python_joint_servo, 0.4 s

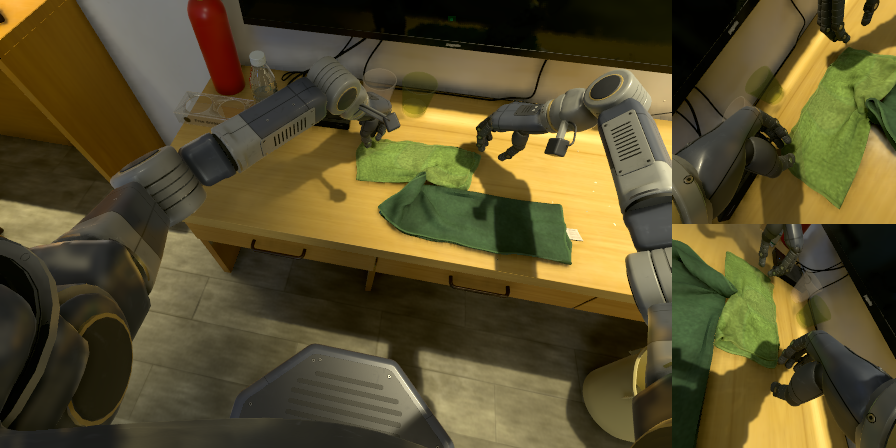R joints 29 64 -53 39 79 -67 -69, 668 -224 542, 11 -1 -99, 47 88 4, 30, tips 15 24 125, 21 69 125, 4 70 125, -12 70 122, -28 72 110. L joints 17 60 -69 61 46 -54 12, 650 41 542, 3 -1 -100, -88 47 -3, 15, tips 15 -32 124, 21 -62 126, 4 -62 125, -12 -60 121, -28 -63 109. Torso joints 258. Camera 99 13 1103, 49 10 -87, 20 -98 0
right.servo_j([0.498, 1.112, -0.923, 0.678, 1.384, -1.173, -1.213])
right.gripper.move(0.030)
right.move_thumb(0.015, 0.024, 0.125)
right.move_index(0.021, 0.069, 0.125)
right.move_middle(0.004, 0.070, 0.125)
right.move_ring(-0.012, 0.070, 0.122)
right.move_little(-0.028, 0.072, 0.110)
left.servo_j([0.303, 1.056, -1.203, 1.069, 0.807, -0.941, 0.208])
left.gripper.move(0.015)
left.move_thumb(0.015, -0.032, 0.124)
left.move_index(0.021, -0.062, 0.126)
left.move_middle(0.004, -0.062, 0.125)
left.move_ring(-0.012, -0.060, 0.121)
left.move_little(-0.028, -0.063, 0.109)
torso.move(0.258)

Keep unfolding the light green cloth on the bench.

right.servo_j([0.447, 1.131, -0.924, 0.664, 1.482, -1.245, -1.319])
right.move_index(0.020, 0.069, 0.126)
right.move_middle(0.004, 0.070, 0.126)
right.move_ring(-0.012, 0.071, 0.122)
left.servo_j([0.203, 1.092, -1.194, 1.016, 0.576, -1.023, 0.571])
left.gripper.move(0.031)
left.move_thumb(0.015, -0.024, 0.125)
left.move_index(0.021, -0.070, 0.126)
left.move_middle(0.004, -0.070, 0.125)
left.move_ring(-0.013, -0.071, 0.122)
left.move_little(-0.028, -0.073, 0.109)
torso.move(0.260)
